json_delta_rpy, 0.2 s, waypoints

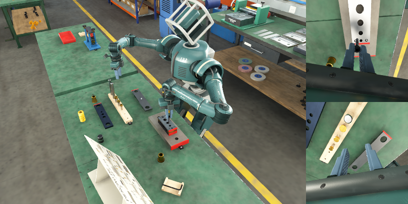R 445 -245 216, -1 1 -100, -66 -75 0, 36. L 326 238 161, 0 -1 -100, -96 29 0, 12. Base. Camera 860 1149 1067, -34 -72 -61, -89 46 -4

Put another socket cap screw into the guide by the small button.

{"right": {"position": {"x": 40.1, "y": -24.3, "z": -8.0}, "rotation": {"roll": -0.3, "pitch": -0.4, "yaw": -2.5}}, "left": {"position": {"x": -8.6, "y": 16.1, "z": -15.0}, "rotation": {"roll": 0.4, "pitch": 0.2, "yaw": 1.2}, "grip": 0.00}, "base": {"forward": 0.0, "left": -0.1, "turn_left": 0.0}}
